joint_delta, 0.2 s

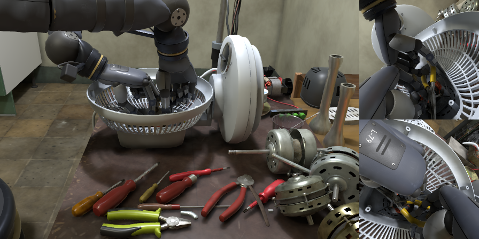R joints 83 -10 -90 20 96 -72 -52, 663 15 69, -2 -38 -93, 18 91 -37, 8, tips 15 30 123, 16 63 124, 6 43 74, -10 40 65, -22 39 59. L joints 75 25 -100 100 -164 76 -84, 610 58 49, 32 3 -95, -94 -6 -32, 5, tips 15 -38 122, 24 -57 124, 6 -59 124, -10 -41 61, -21 -41 55. Torso joints 351. Camera 666 -646 396, 3 89 -45, 100 -2 2

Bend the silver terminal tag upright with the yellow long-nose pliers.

R496491502478500501485499t500499501i499501501m500500501r500500500l500500501 L494499497492501493501498t501500501i500499500m500503500r500500500l500501500
